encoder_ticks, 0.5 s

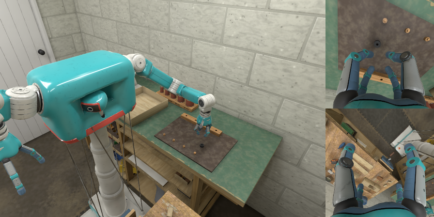R joints 85 105 -59 128 115 -101 -43, 298 -380 454, 1 -9 -100, 2 100 -9, 126, tips 0 -73 123, 72 0 123, 0 72 123, -72 0 123. L joints 18 48 -13 98 50 -102 85, 413 444 116, 0 1 -100, -43 -90 -1, 40, tips 0 27 123, 27 0 123, 0 -27 123, -27 0 123. Torso joints 626. Base. Camera 825 -361 901, -55 61 -58, 75 66 -1
3012,3241,1377,3500,3360,900,1554,126,0,-73,123,72,0,123,0,72,123,-72,0,123,2251,2592,1900,3166,2619,882,3014,40,0,27,123,27,0,123,0,-27,123,-27,0,123,626,0,0,2048

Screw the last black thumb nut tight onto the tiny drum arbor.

3012,3240,1377,3499,3360,900,1554,126,0,-73,123,72,0,123,0,72,123,-72,0,123,2270,2554,1868,3096,2581,931,3000,40,0,26,123,27,0,123,0,-27,123,-27,0,123,626,0,0,2048
